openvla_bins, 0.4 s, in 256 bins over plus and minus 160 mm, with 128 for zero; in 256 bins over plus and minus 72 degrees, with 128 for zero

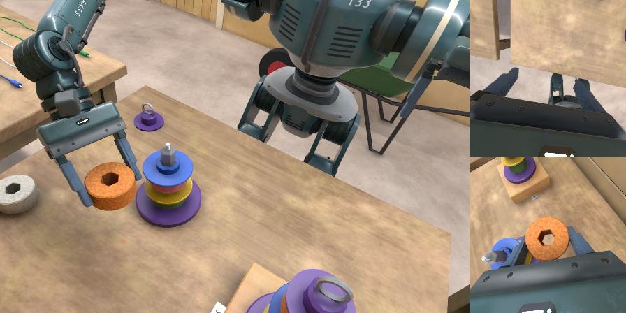R -197 46 492, 36 90 24, -71 43 -55, 73. L 332 -50 486, -14 69 71, -86 -44 27, 110. Base. Camera 567, 14 -69 -71

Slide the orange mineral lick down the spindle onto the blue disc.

167 72 138 131 113 112 147 128 128 128 128 128 128 255 128 128 128
